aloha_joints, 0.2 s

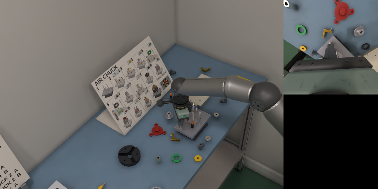R joints -23 44 -4 75 3 62 -51, 625 217 86, 1 1 -100, 94 -35 0, 0. Torso joints 495. Base. Camera -197 790 1256, 65 -31 -70, -51 -85 -9
[-0.393, 0.760, -0.065, 1.303, 0.055, 1.073, -0.894, 0.00, 0.495, 0.000, 0.000, 0.000]

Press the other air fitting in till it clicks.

[-0.393, 0.768, -0.064, 1.306, 0.055, 1.067, -0.893, 0.00, 0.494, 0.000, 0.000, 0.000]
